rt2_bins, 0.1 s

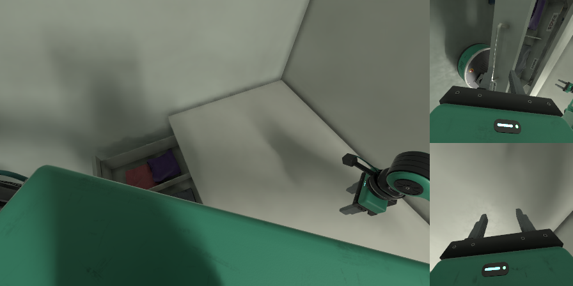R 358 -340 936, 1 0 -100, 93 -37 1, 66. L 49 542 804, 44 -55 -71, 44 -55 70, 36. Base. Head 14 57. Camera 119 18 1480, 52 13 -84, 24 -97 0

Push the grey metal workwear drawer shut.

0 128 128 128 128 128 128 103 131 124 118 128 128 128 171 128 128 128 128 128
